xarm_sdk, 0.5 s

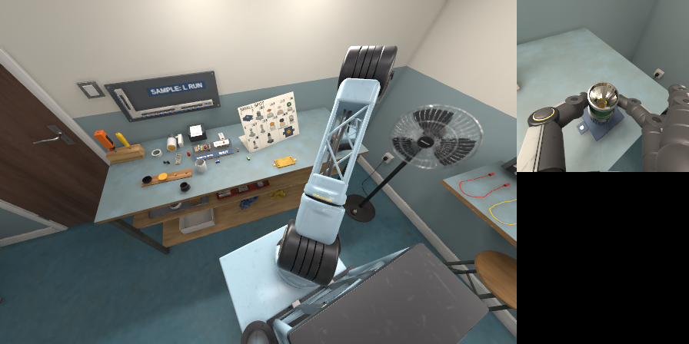R 565 -679 104, 57 -60 -56, -72 -69 0, 41, tips 0 -33 176, 30 114 166, 0 30 178, -30 114 166. Base. Camera 8 170 858, 55 -27 -79, -43 -90 0
arm.set_servo_cartesian([565.2, -678.6, 104.3, 179.9, -55.6, -46.3])
arm.set_gripper_position(226)
arm.move_thumb(0.0, -33.4, 175.6)
arm.move_index(30.3, 113.6, 166.0)
arm.move_middle(0.0, 30.4, 178.0)
arm.move_ring(-30.3, 113.7, 165.5)
base.move(0.0, 0.0, 0.0)

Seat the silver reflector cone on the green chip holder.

arm.set_servo_cartesian([564.7, -678.6, 100.5, 179.9, -55.6, -46.3])
arm.set_gripper_position(142)
arm.move_thumb(0.0, -31.2, 175.0)
arm.move_index(30.3, 113.8, 165.7)
arm.move_middle(0.0, 27.0, 177.1)
arm.move_ring(-30.3, 113.5, 165.7)
